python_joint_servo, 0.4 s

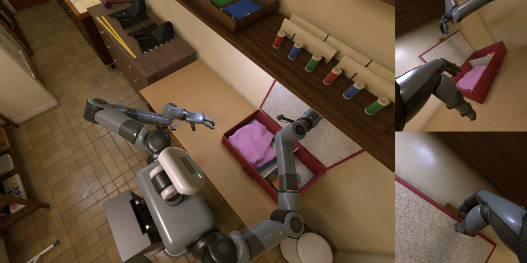R joints 68 27 -54 78 -5 -53 73, 787 17 475, 72 7 -69, 69 7 72, 20, tips 17 28 124, 25 65 125, 6 65 125, -13 40 66. L joints 93 143 -148 138 -1 19 54, 363 314 252, 33 -26 -91, -76 49 -42, 96, tips 17 13 122, 29 -106 123, 6 -107 125, -13 -41 67. Torso joints 738. Base. Camera 58 -132 1218, 24 40 -88, 86 -51 0
right.servo_j([1.180, 0.472, -0.947, 1.353, -0.092, -0.933, 1.282])
right.gripper.move(0.020)
right.move_thumb(0.017, 0.028, 0.124)
right.move_index(0.025, 0.065, 0.125)
right.move_middle(0.006, 0.065, 0.125)
right.move_ring(-0.013, 0.040, 0.066)
left.servo_j([1.620, 2.504, -2.580, 2.413, -0.014, 0.324, 0.947])
left.gripper.move(0.096)
left.move_thumb(0.017, 0.013, 0.122)
left.move_index(0.029, -0.106, 0.123)
left.move_middle(0.006, -0.107, 0.125)
left.move_ring(-0.013, -0.041, 0.067)
torso.move(0.738)
base.move(0.000, 0.000, 0.000)

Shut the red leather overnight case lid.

right.servo_j([1.255, 0.405, -0.953, 1.194, -0.044, -0.861, 1.256])
right.gripper.move(0.028)
right.move_thumb(0.017, 0.024, 0.124)
right.move_index(0.025, 0.069, 0.125)
right.move_middle(0.006, 0.069, 0.125)
left.servo_j([1.623, 2.501, -2.581, 2.412, -0.013, 0.323, 0.948])
left.move_index(0.029, -0.106, 0.124)
